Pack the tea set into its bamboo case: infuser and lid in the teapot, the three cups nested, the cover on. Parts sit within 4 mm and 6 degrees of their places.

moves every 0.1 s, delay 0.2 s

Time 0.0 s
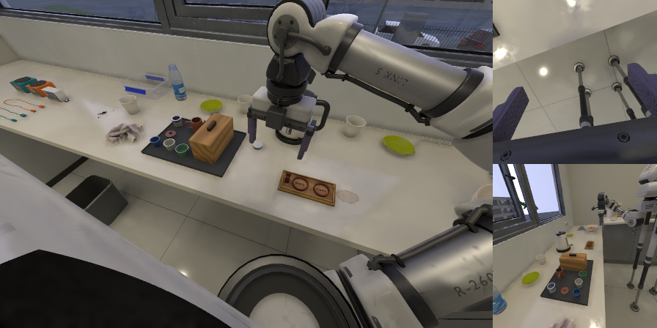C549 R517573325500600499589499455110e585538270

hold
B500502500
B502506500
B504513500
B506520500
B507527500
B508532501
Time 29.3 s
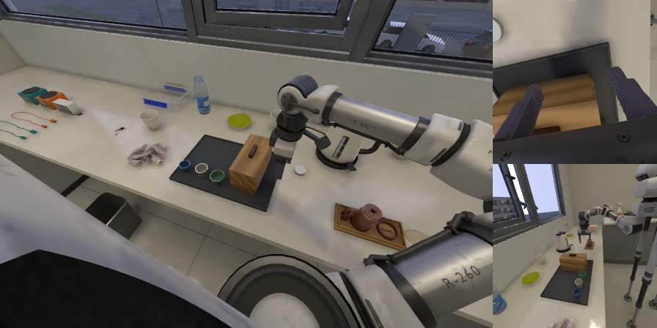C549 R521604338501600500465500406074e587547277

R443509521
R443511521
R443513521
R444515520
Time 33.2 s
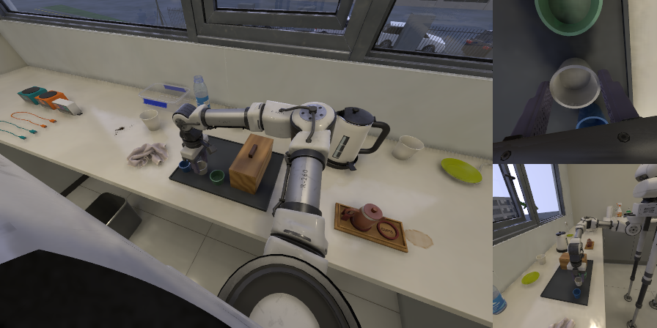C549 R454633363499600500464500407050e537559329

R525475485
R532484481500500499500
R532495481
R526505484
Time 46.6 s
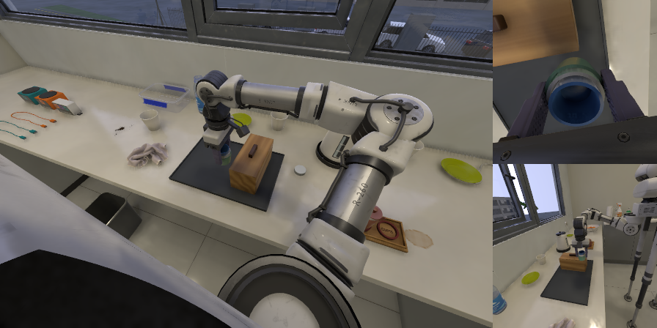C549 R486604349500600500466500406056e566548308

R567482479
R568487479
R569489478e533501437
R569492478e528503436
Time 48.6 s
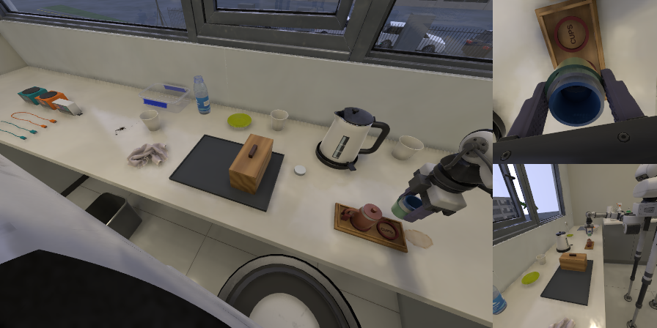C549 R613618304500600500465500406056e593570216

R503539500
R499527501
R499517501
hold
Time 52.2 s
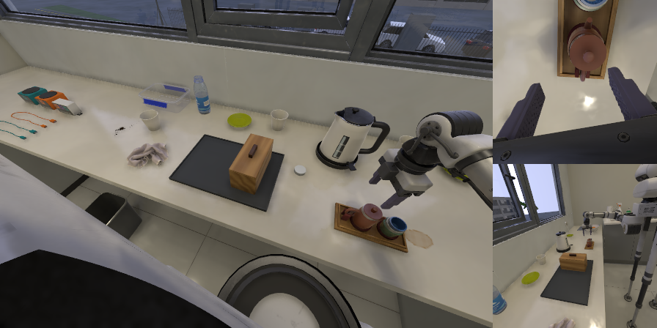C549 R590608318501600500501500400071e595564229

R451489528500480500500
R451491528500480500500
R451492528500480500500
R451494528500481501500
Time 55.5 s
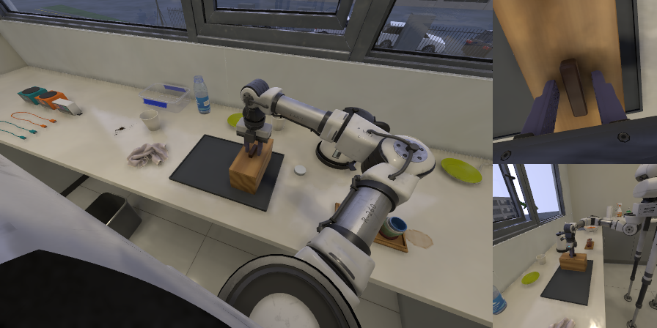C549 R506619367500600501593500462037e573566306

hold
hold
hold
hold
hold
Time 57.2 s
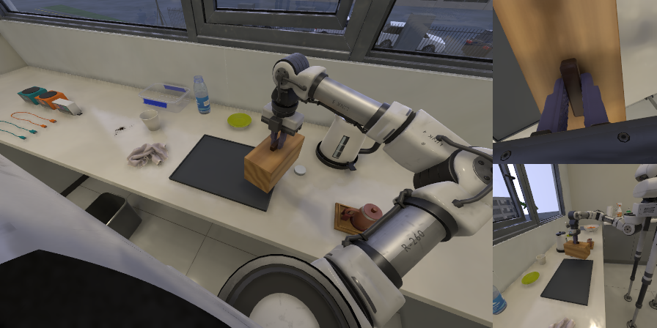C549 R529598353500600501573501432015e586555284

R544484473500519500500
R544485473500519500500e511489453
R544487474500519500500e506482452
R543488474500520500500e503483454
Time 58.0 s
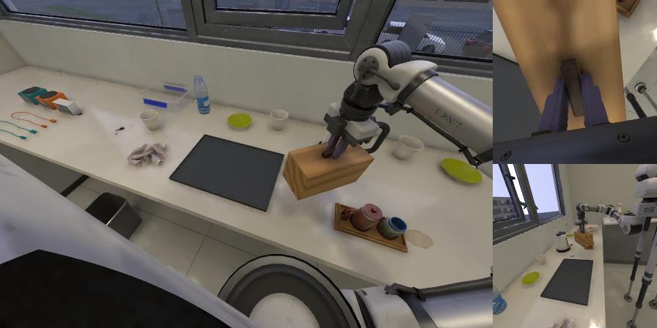C549 R564587332500600500526501403015e593548248

R544492474500519500500
R543494473500520500500
R543495473500520500500
R542497474499519500500
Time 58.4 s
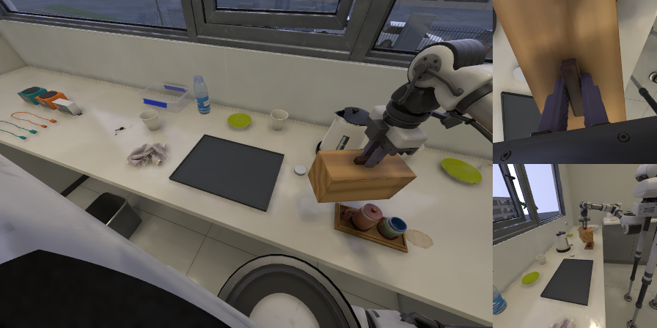C549 R583584320499600501496501400015e592548234

R540499477499517499500
R535502479500516499500
R528505482500513500500
R522508486500510500500
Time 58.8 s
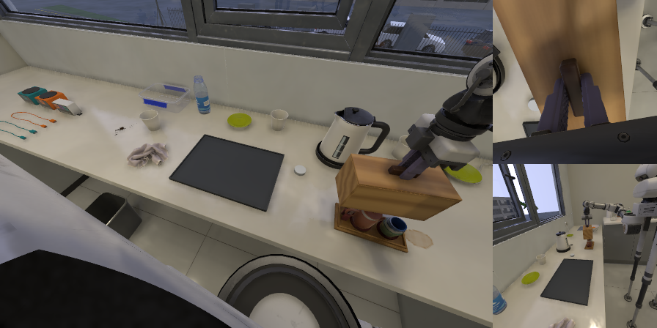C549 R597584312500600500475500403015e591549225

R514511492500506500500
R507512496
R502509499500501500500
hold
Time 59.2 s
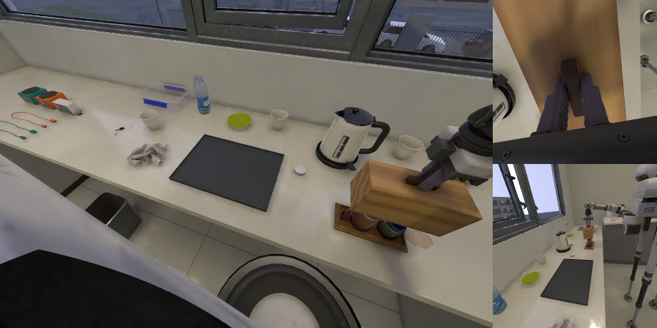C549 R603589308500600501465500406015e591551221

hold
hold
R497502498501500498500
R494506496503500497500
R492514494504500496500
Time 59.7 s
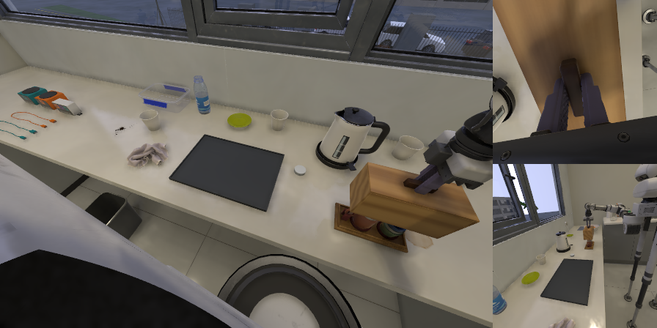C549 R604590308500600500465500406015e591552220

R492522493504500496500
R494530494503500496500
R496533496
R498532498501500499500
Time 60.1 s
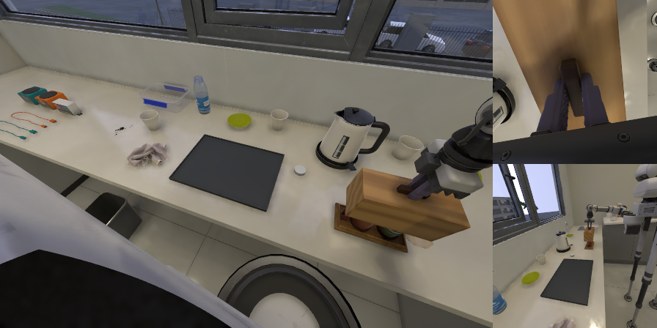C549 R601597306506600505465507407015e590556213

R499529500
R500523500
R500518500
R500513500
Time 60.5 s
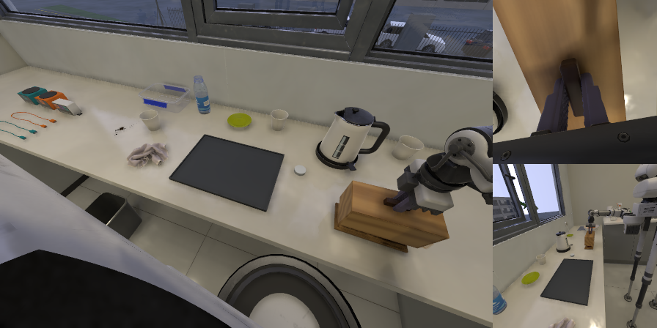C549 R600610305508599507465509407015e590562211

R500508500
R503504501
R507501503
R508501505498500502500
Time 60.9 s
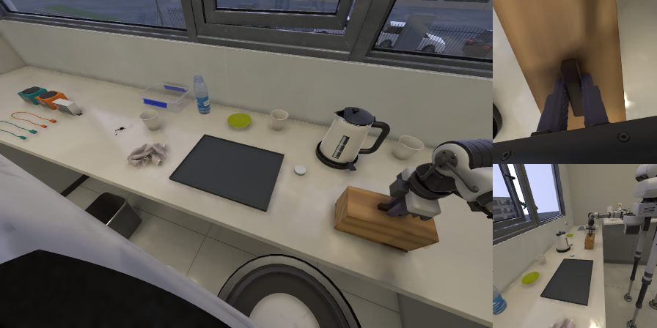C549 R600615305508599507465509407015e590564211

R507502506496500504500
R505504506495500504500
R505505505496500504500
R502505502
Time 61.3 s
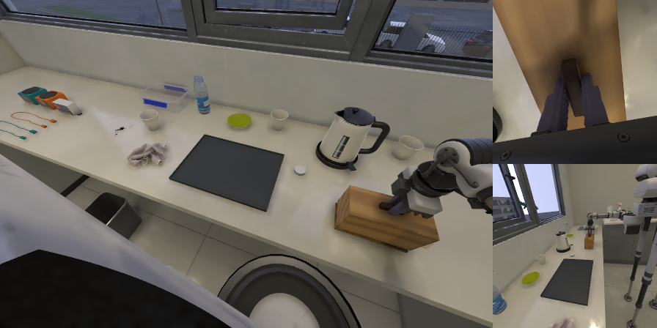C549 R603616307504600503465504406015e592564217

R499504500
R498503499
R499501500500500500500
hold
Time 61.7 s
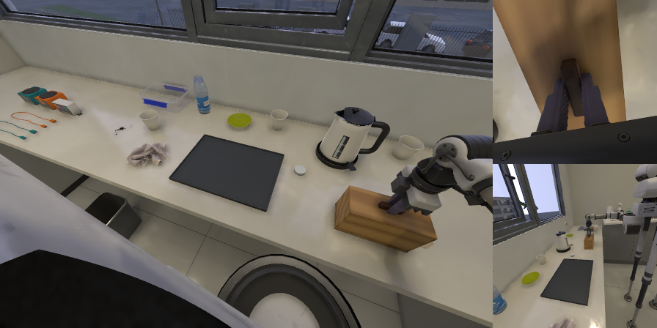C549 R604618308501600500465501406015e593565218

hold
hold
R500499500
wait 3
R500500500500500500540
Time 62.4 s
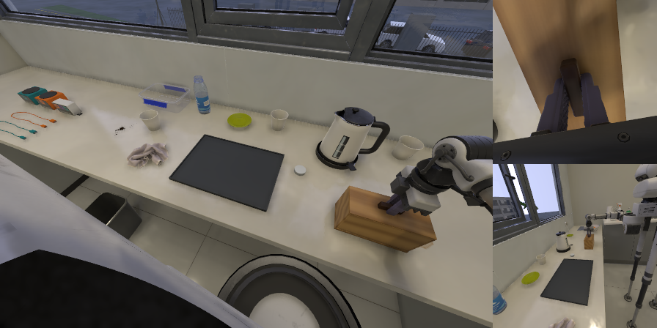C549 R604618308501600500465500406015e593565218

R500500500500500500540
R500500500500500500540
R500500500500500500540
R500500500500500500540
R500500500500500500533
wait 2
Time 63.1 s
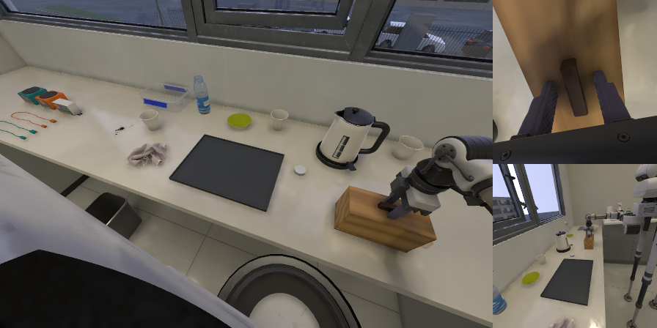C549 R604618308501600500465500406055e593565218

hold
hold
R500497500
R499491500
R499481500
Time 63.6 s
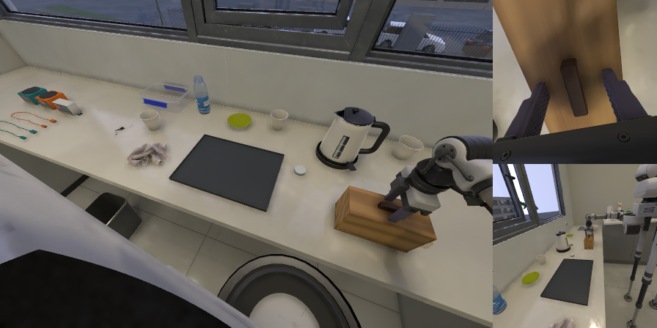C549 R604618308501600500465500406059e593565218

R500469500
R500461499
R500460500
R500467500
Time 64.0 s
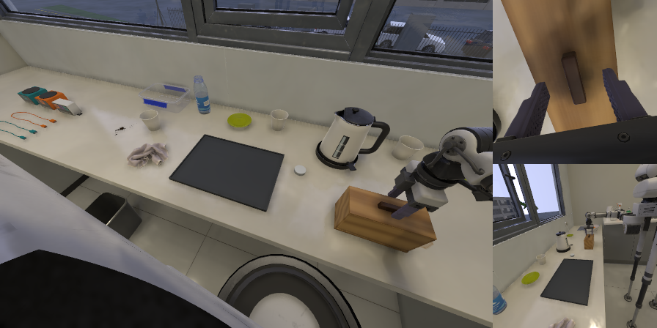C549 R603609308501600500465500406059e592559219

R500476500
R500485500
hold
hold
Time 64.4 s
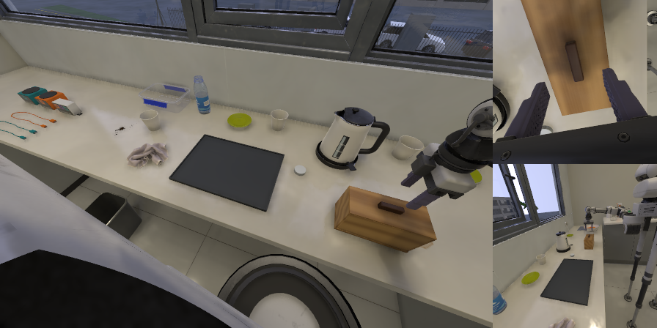C549 R603597308501600500465500406059e591554220

hold
hold
hold
hold
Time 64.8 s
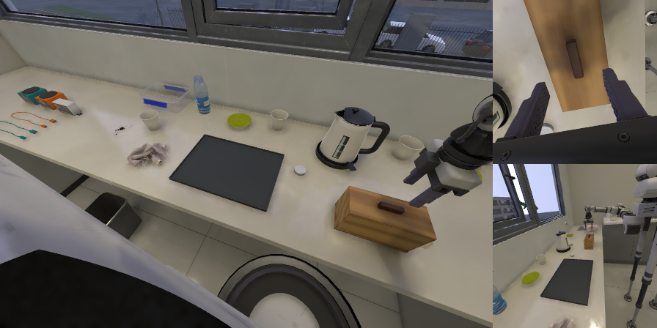C549 R603596308501600500465500406059e591554220

hold
hold
hold
hold
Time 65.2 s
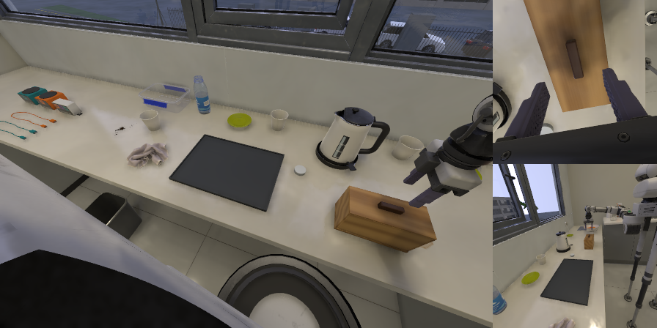C549 R603596308501600500465500406059e591554220

hold
hold
hold
hold
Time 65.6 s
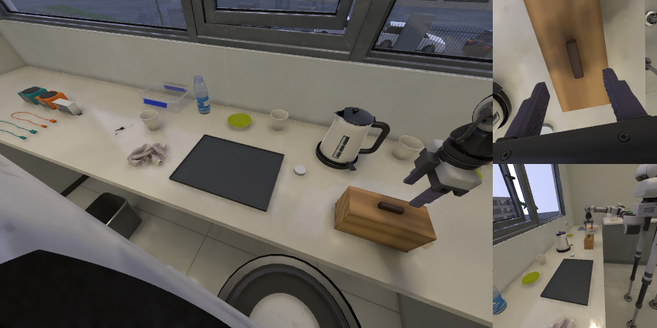C549 R603596308501600500465500406059e591554220

done
